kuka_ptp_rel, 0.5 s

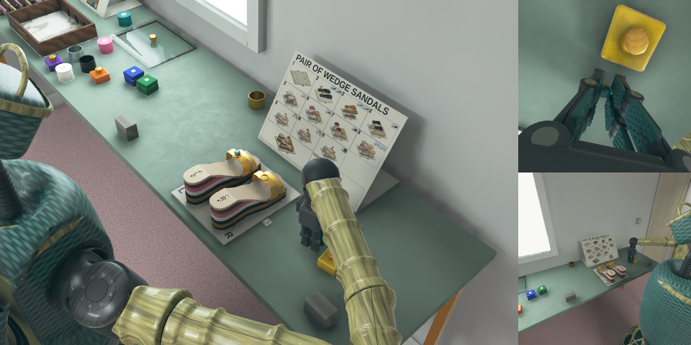R joints 111 78 73 127 -85 -90 -42, 556 -393 41, 1 0 -100, -100 0 -1, 13. Torso joints 475. Base. Camera -228 -795 1138, 58 42 -70, 59 -81 0

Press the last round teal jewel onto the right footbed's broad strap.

PTP_REL {A1 2.80, A2 -10.05, A3 3.55, A4 -2.25, A5 6.61, A6 -1.92, A7 7.67}
GRIP(5.8)
